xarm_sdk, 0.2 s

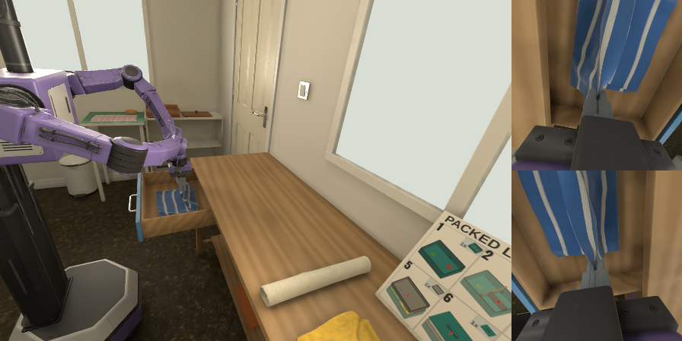R 510 -46 800, 6 -1 -100, 100 -2 6, 4. L 511 132 798, 6 0 -100, -100 2 -6, 5. Base. Camera 394 -1015 1357, 40 81 -43, 91 -41 9
right.set_servo_cartesian([509.6, -45.9, 799.8, 176.4, 0.2, 89.0])
right.set_gripper_position(34)
left.set_servo_cartesian([511.4, 131.8, 797.7, -176.4, 0.3, -90.8])
left.set_gripper_position(49)
base.move(0.0, 0.0, 0.0)

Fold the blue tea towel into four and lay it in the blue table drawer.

right.set_servo_cartesian([459.4, -42.5, 763.9, 174.0, 0.1, 89.0])
right.set_gripper_position(53)
left.set_servo_cartesian([460.3, 134.8, 762.2, -174.0, -0.1, -90.8])
left.set_gripper_position(39)
